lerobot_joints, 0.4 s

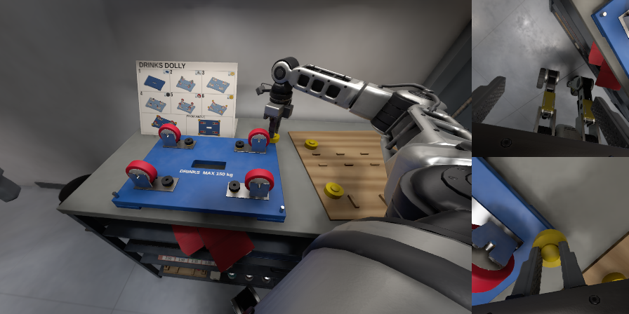R joints 73 71 -66 88 84 -97 -5, 444 -441 937, 0 0 -100, 35 -94 0, 22. L joints 120 48 -89 112 118 -103 68, 359 179 1106, 0 0 -100, 0 -100 0, 110. Torso joints 381. Base. Head -34 42. Camera 109 -47 1261, 62 -42 -67, -56 -83 0
{"right_j1.pos": 73.3, "right_j2.pos": 70.9, "right_j3.pos": -66.3, "right_j4.pos": 87.7, "right_j5.pos": 84.3, "right_j6.pos": -97.5, "right_j7.pos": -5.0, "right_grip.pos": 20, "left_j1.pos": 119.8, "left_j2.pos": 47.9, "left_j3.pos": -89.4, "left_j4.pos": 112.2, "left_j5.pos": 117.6, "left_j6.pos": -102.9, "left_j7.pos": 67.6, "left_grip.pos": 100, "t1.pos": 381.1, "forward.pos": 0.0, "left.pos": 0.0, "turn_left.pos": 0.0, "pan.pos": -34.0, "tilt.pos": 41.9}

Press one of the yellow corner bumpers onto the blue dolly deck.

{"right_j1.pos": 72.1, "right_j2.pos": 71.0, "right_j3.pos": -66.6, "right_j4.pos": 87.8, "right_j5.pos": 84.0, "right_j6.pos": -95.9, "right_j7.pos": -5.0, "right_grip.pos": 0, "left_j1.pos": 119.8, "left_j2.pos": 47.9, "left_j3.pos": -89.4, "left_j4.pos": 112.2, "left_j5.pos": 117.6, "left_j6.pos": -102.9, "left_j7.pos": 67.6, "left_grip.pos": 100, "t1.pos": 381.2, "forward.pos": 0.0, "left.pos": 0.0, "turn_left.pos": 0.0, "pan.pos": -34.0, "tilt.pos": 41.9}
